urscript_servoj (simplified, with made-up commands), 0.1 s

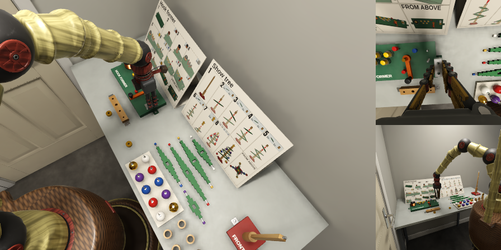R joints -21 21 35 82 0 42 -147, 591 210 90, -1 -1 -100, -20 -98 1, 21. Torso joints 244. Base. Camera 350 -272 877, 32 33 -89, 73 -69 1
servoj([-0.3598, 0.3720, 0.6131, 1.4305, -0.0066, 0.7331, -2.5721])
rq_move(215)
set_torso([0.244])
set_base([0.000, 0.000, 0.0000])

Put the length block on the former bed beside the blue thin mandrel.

servoj([-0.3750, 0.4398, 0.5819, 1.3511, -0.0016, 0.7637, -2.5652])
rq_move(255)
